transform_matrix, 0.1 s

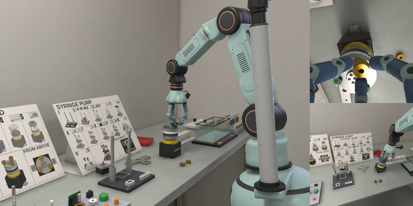R 396 -123 1058, 0 0 -100, -77 64 0, 26, tips 0 -21 146, 18 10 146, -19 10 146. Base. Camera -259 1156 1340, 51 -85 -13, -86 -52 1
matrix: -0.636 -0.772 0.002 0.396 -0.772 0.636 -0.002 -0.123 0.001 -0.003 -1.000 1.058; gripper: 0.026; thumb: 0.000 -0.021 0.146; index: 0.018 0.010 0.146; middle: -0.019 0.010 0.146
base: 0.000 0.000 0.000

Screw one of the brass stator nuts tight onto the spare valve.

matrix: -0.474 -0.880 0.001 0.396 -0.880 0.474 -0.002 -0.123 0.001 -0.002 -1.000 1.058; gripper: 0.017; thumb: 0.000 -0.018 0.146; index: 0.014 0.008 0.146; middle: -0.015 0.008 0.146
